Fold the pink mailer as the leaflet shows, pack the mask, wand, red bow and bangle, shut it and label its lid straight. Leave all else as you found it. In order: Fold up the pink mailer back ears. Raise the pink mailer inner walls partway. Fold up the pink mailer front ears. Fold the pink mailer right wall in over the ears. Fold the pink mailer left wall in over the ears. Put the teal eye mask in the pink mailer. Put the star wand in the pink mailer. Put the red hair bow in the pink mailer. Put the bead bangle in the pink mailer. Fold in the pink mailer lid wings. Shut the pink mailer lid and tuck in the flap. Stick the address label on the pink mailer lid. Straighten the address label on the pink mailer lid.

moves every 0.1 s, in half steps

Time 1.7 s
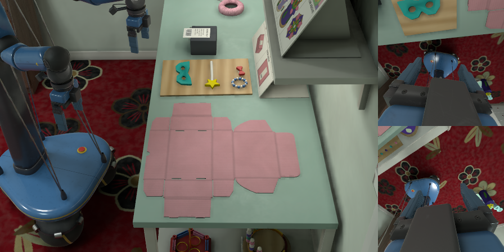C541 R397775572500600500468500405094e340740624 L446773674500600500468500405094e385736721

hold
E509507
E528522
E545535
E546536
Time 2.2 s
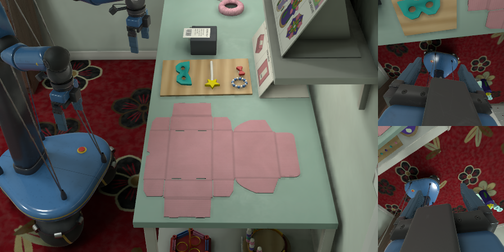C541 R397775572500600500468500405094e340740624 L446773674500600500468500405094e385736721

hold
hold
hold
hold
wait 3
B501499500
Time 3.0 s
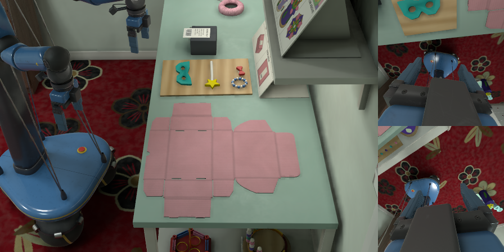C541 R397775572500600500468500405094e340740624 L446773674500600500468500405094e385736721

B503495502
B507488505
B512480508
B516474510
B520468512
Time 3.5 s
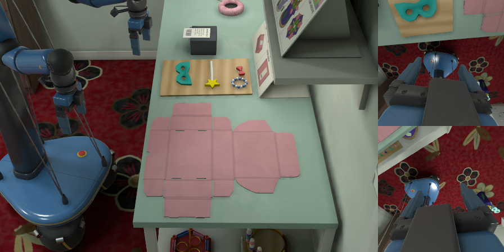C541 R400775567500600499469500405094e344740615 L448772670500600499470500405094e387736713

B523462515
B527456517
B529452519
B532449520
B534446522
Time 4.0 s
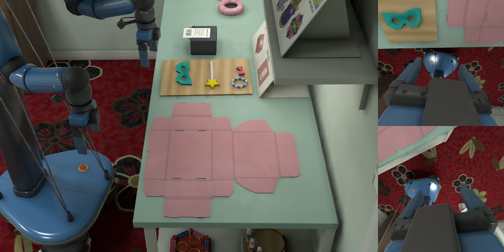C541 R417775542500600500476500403094e356740588 L457773649500600500476500403094e392736689

B536443523
B536442523
B536441523
B536442523
B536443522
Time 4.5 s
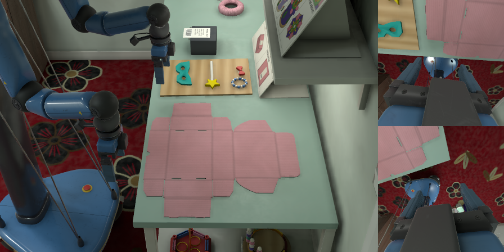C541 R440775514500600500485500401094e375740555 L471773624500600500485500401094e402736659

B535445521
L500500502 B532447521
B530451520
B527455518
B524461515
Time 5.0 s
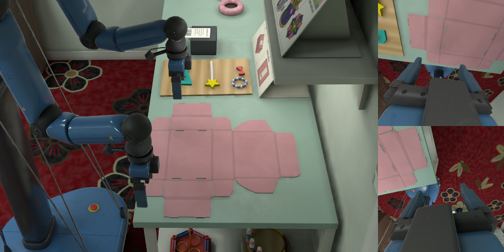C541 R463776492500600500493500400094e395739528 L484773603500600500493500400094e413736633

B521467513
B517472511
B512479508
B508486505
B505493503
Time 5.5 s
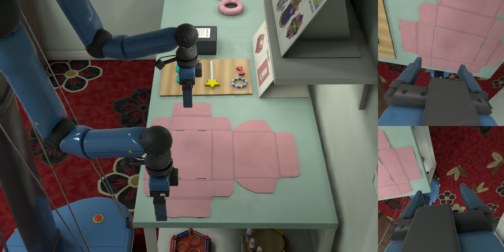C541 R474776481500600500497500400094e405739515 L492773593500600500497500400094e419736621

hold
hold
hold
hold
hold
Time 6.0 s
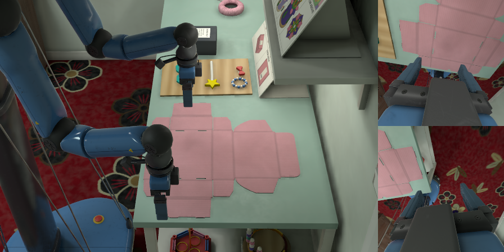C541 R474775482500600500497500400094e405739514 L491773594500600500497500400094e420736620

hold
R500506498 L500506498
R500518502e500518500 L500518502e500518500
R498534502e500536500 L498534502e500536500
R498544502e498544500 L498544502e498544500
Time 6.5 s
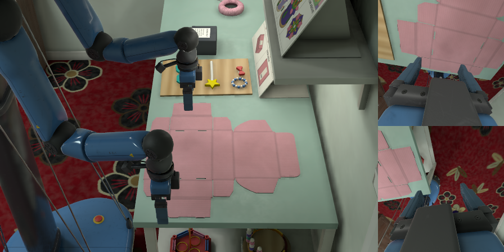C541 R474780481500600500497500400094e405743514 L491777594500600500497500400094e419740620

R500548500e498542500 L500548500e498542500
R500546500e500540500 L502546500e500540500
R500534498e502540500 L500536498e502540500
R500518500e504532498 L500518500e504532498
hold
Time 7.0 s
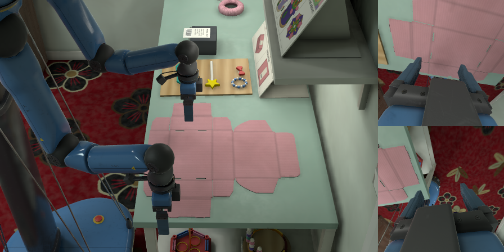C541 R474790481500600500497500400094e405754514 L492788593500600500497500400094e419750620

hold
hold
hold
R504502502500500500460 L502502502500500500460
R523508521498500500460 L514510518502500500460
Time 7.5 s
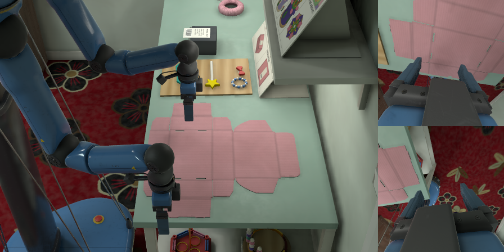C541 R474790482500600500497500400094e405754514 L492788594500600500497500400094e420751620

R545514543496500500460 L531520537504500500460
R563522563496500500500 L545530555504500500500
R576526574494500500460 L554536567506500500460
R582528578494500500460 L558538571506500500460
R582528580494500498460 L558538571506500498460
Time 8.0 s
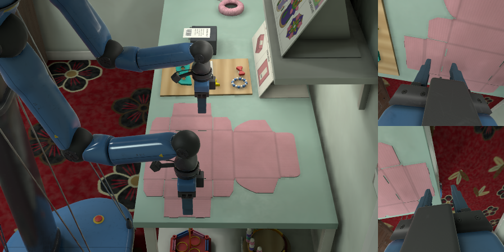C541 R492797499499600495497495400042e416751518 L504796609499600504497504400042e427748623

R580534578496500498460 L556544567508500498460
R576542572496500498472 L549550559508502498472
R563550561496502498500 L539554547
R551558551496500498500 L531556537504500498500
R539554537 L523548527
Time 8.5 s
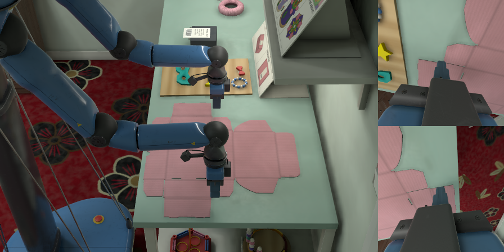C541 R510808515499600490496490401000e432743524 L516809623500600509496509400000e438741627

R527542525 L514536518
R512522512500500498500 L506518508
L500504502
hold
R500500500
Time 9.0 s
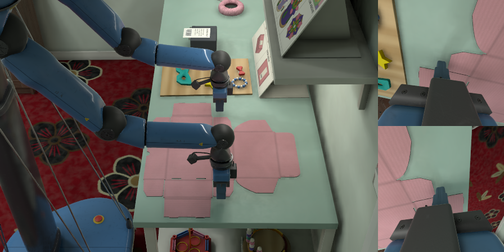C541 R515815520500599490497490401000e437740526 L519815626501599510496510401000e441740628

R500500500
R500502500 L502504498
R500516502 L502518496
R500528504 L500528492
R498524506 L500524492
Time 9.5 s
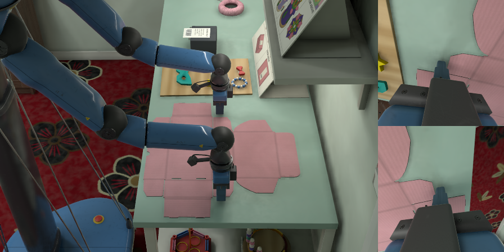C541 R515819521500599490497490401000e438739526 L519819625500599510496510401000e442738627

R500514506 L500514492
R500506512 L498506488
R500504520 L498504480
R502494514 L500496486500500502500
R502480508 L500482490
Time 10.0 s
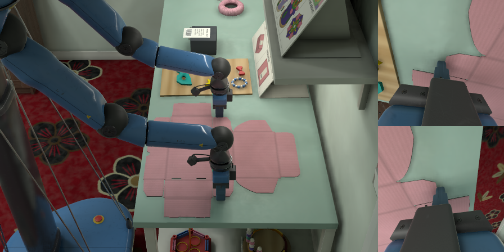C541 R515820523500599489496489401000e438739527 L519820623500599511496511401000e443738626

R500456516 L500454482
R499444524502500500500 L497442476
R496478506504500500500 L498478496494500500500
R497526478506500500500 L499526522
R499546478506500502500 L503546522494500500500
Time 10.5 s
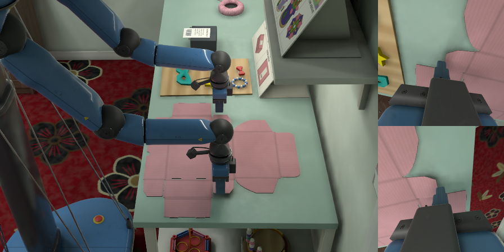C541 R515814522500600490496490401000e437740526 L518815623500600510496510401000e441739626

R504540494506500500500 L504540506494500500500
R502522508506500500500 L502520492494500500500
R498500514506500500500 L498500486
R498484514 L496484486496502498500
R498472514504500500500 L498472486494502500500
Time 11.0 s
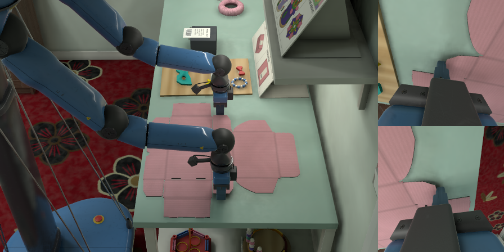C541 R515819523500600495496495400000e438739526 L519818623500600505496505400000e442738627

R500468516506500500500 L498470484494500500500
R500470520506500500500 L500470480494500500500
R501470524506500500500 L499470476494500500500
R501470528506500500500 L499470472494500500500
R501478538506500500500 L497478462494500502500
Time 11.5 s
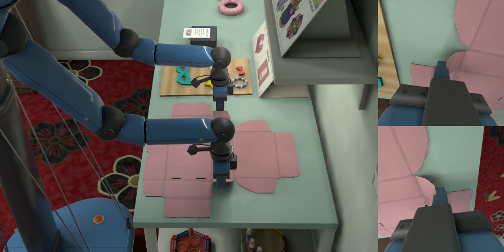C541 R515810528500600499496499400000e436740526 L519810618500600501496501400000e440740627

R501486548506500500500 L497486452494500502500
R501494556506500500500 L497496444494500500500
R503498556506500500500 L499500444494500500500
R501504558508500500500 L499506442492500500500
R501512558512500500500 L499512442488500500500
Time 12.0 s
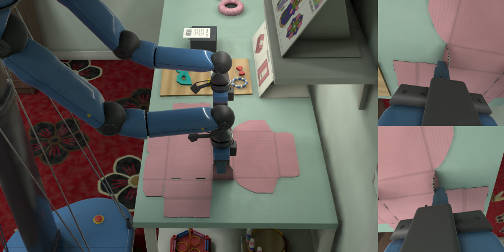C541 R516808541500600504496504400000e437740531 L518808605500600496496496400000e441739622

R501524554514500500500 L497522446486500500500
R501532548514500500500 L497530452486500500500
R501534536 L499534464
R501534522 L499534476
R500528512 L500528486
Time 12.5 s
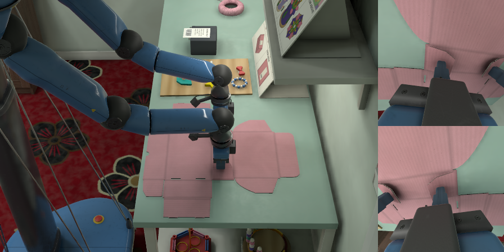C541 R516817553500599513496513401000e440737534 L518817592499599487496487401000e444736618

R500518506 L498520494
R498510502498500498500 L500510498502500500500
R498506502494500500500 L500506498506500500500
R498480498 L498480502
R492450492498500502500 L494450510502502500500
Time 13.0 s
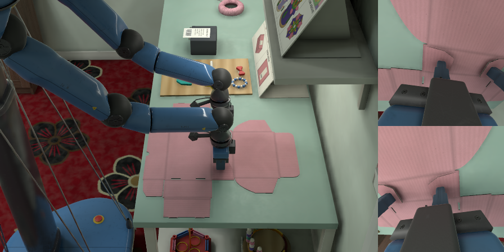C541 R516816554500599511496511401000e440737535 L518817592500599489496489401000e443736618

R465440475496500500500 L469440529504500500500
R433448458492500500500 L437448545508500500500
R411466444488500500500 L413466560512500500500
R402484434486500500500 L404484570514500500500
R418498416488500502500 L422498590512500502500
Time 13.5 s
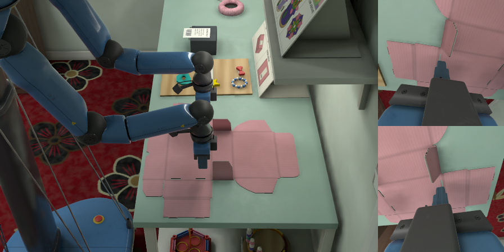C541 R499805542501600503496503400000e419750530 L501805605501600497496497400000e423750624

R444506397488500502500 L451506609512500502500
R467512385488500502500 L475510619512500502500
R481514378488500502500 L489514622512500502500
R485514384490500502500 L493516616512500500500
R488518394490500500500 L492518606510500500500
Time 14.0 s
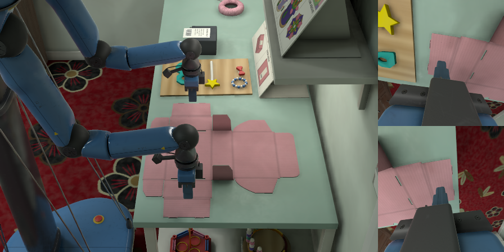C541 R489808512500600493496493400000e410754523 L494808635501600507496507400000e414754632

R490530426492500500500 L494528574
R493542460 L497542540504500500500
R498532484 L498534516
R500514496
hold
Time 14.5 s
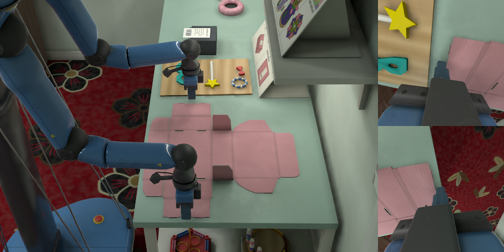C541 R488816502499599490496490401000e409754521 L493816646501600510496510401000e413754635

hold
hold
hold
hold
R500498500
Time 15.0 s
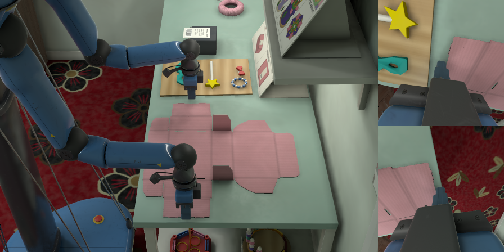C541 R488816502499599490496490401000e409754521 L493816646501599510496510401000e413754635

hold
L500500500
hold
hold
R498514502 L498514498
R496528504 L496528496
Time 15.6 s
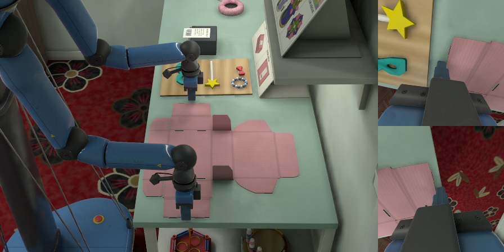C541 R487818502499599490496490401000e409754521 L493818646501599510496510401000e413754635

R496524504 L496524494
R500512504 L498512496
R500506508 L498504492
R500502514 L498504486
R500496512 L500498488
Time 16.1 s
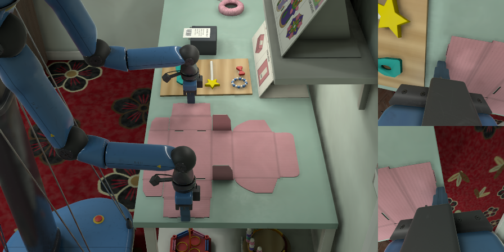C541 R487820503500599489496489401000e409754521 L493820645501599511496511401000e413754634

R500486510 L500488488
R500476512 L500476488
R498470516 L498468482
R499466522 L497464476
R499462528 L497462472
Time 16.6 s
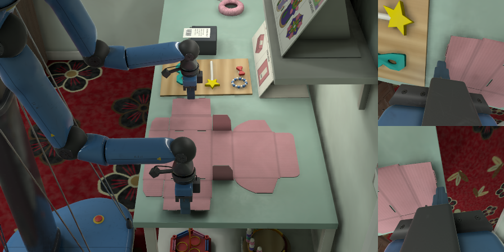C541 R487812505500599488496488401000e408754522 L493812642501599512496512401000e412754633

R501462534502500500500 L497462466498500502500
R501466542500500500500 L497466458500500502500
R501472552498500500500 L499472450502500500500
R501478556494498500500 L499480444506500500500
R501488560492498502500 L499488440508502502500
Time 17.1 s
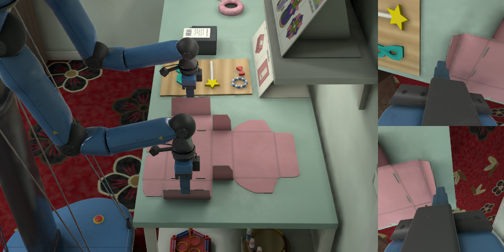C541 R488802517500598483496483402000e409754525 L492802631501598517497518402000e413754630

R501496562490500502500 L499496438510502502500
R501506560490500500500 L499506440510500500500
R501510550494498500500 L499510450506500500500
R500506512500498500500 L500506486500500500500
R499500472506500500500 L501500526494500500500
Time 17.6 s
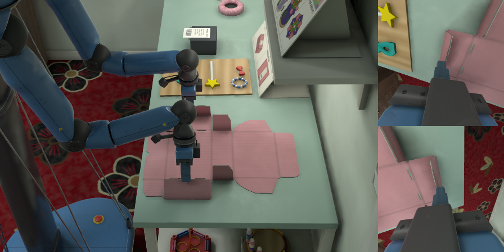C541 R488803527499597477496477403000e410754529 L492803620501597523496523403000e414753626

R499498448512500500500 L501500554488500500500
R499502436514500500500 L501502564486500500500
R499502438512500500500 L501504562488500500500
R493498448508500500500 L495500554490500500500
R463492469504500500500 L465492533
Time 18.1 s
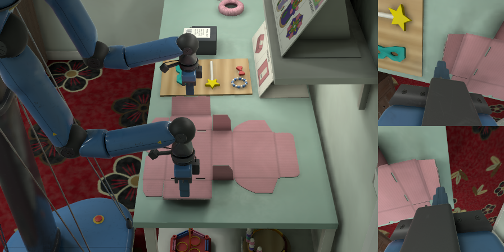C541 R486802511500599487496487401000e408754524 L491802636501599512496512401000e412754632

R428490492502500500500 L428490512
R404494518 L404492486500500500500
R397504538502500500500 L395504468498500500500
R417532544 L415532462
R449558539 L445558465
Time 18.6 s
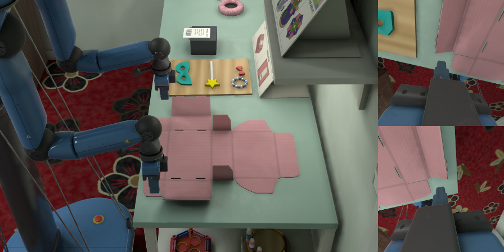C541 R463805519500599489497489401000e386758525 L467806631501599511496511401000e390758632

R479566527 L477564475498500502500
R496558516 L496558484
R502532508502500500500 L502534492
R500508502
L498498500
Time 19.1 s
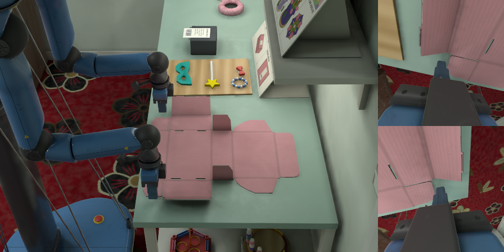C541 R462815522500599489497489401000e382758525 L466816628500599510496510401000e386758633

hold
hold
hold
R504502500
hold
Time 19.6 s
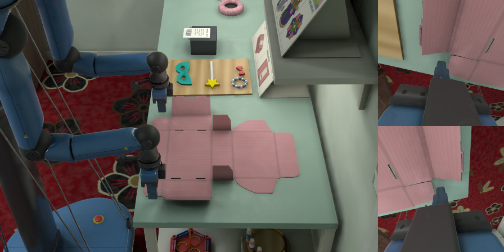C541 R462815522500599490497490401000e382758525 L466815628500599510496510401000e386758633

hold
hold
R500516502 L500516496
R500530504 L500530494
R500526506 L500526494
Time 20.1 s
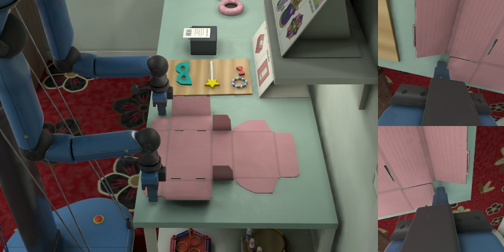C541 R462820523500599490497489401000e382758525 L466819627500599510496510401000e386758633

R502514508 L500516492
R500506514 L500506486
R500506520 L500504480
R500496514 L500496486
R500482510 L500482492
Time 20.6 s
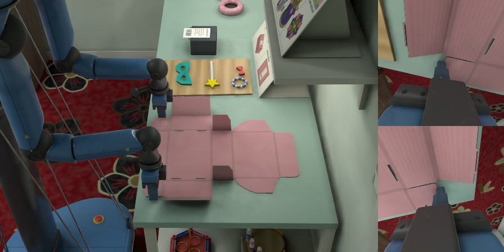C541 R462819525500599489496489401000e383758525 L465819625500599511496511401000e387758633

R500456516 L502456484
R501444524 L499444478
R500480504506500500500 L498480496
R497526478 L499526522494500500500
R499544478506500500500 L501544522492500500500
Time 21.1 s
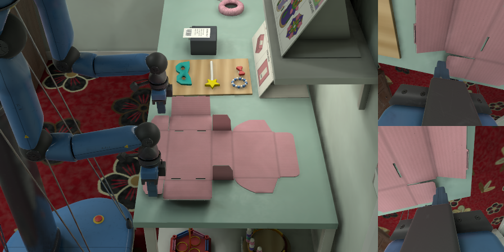C541 R462816524500600491496491401000e383758525 L465816626500600509496509400000e386758633

R502538494506500500500 L502538506494500500500
R500520508506500500500 L500520492496500500500
R498500514 L500500486496500500500
R498484514504500500500 L498484486496500500500
R500474514506500500500 L498472486494500500500
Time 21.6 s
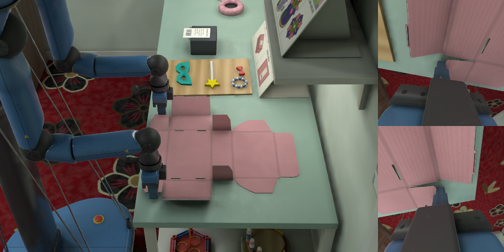C541 R462818525500600495496495400000e382758525 L465818624500600505496505400000e386758633

R500468516506500500500 L500470484494500500500
R500468518506500500500 L500470482494500500500
R501470522506500500500 L499470476494500500500
R501472528506500500500 L499470472494500500500
R501478538506500500500 L499476462494500500500
